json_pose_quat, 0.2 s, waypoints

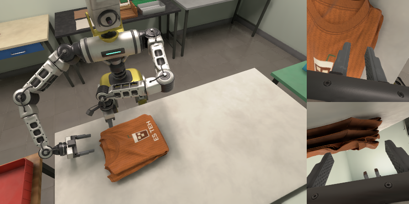R 373 -248 68, -14 92 -38, -99 -15 0, 90. L 338 -110 161, 13 -12 -98, -98 -17 -11, 26. Base. Camera 862 19 912, -61 14 -78, 27 96 -4
{"right": {"position": [0.373, -0.248, 0.068], "rotation": [0.364, -0.630, 0.539, 0.424], "gripper": 0.090}, "left": {"position": [0.338, -0.110, 0.161], "rotation": [0.004, 0.760, -0.644, 0.089], "gripper": 0.026}, "base": [0.000, 0.000, 0.000]}

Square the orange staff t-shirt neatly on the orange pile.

{"left": {"position": [0.339, -0.110, 0.162], "rotation": [0.004, 0.760, -0.644, 0.087]}}
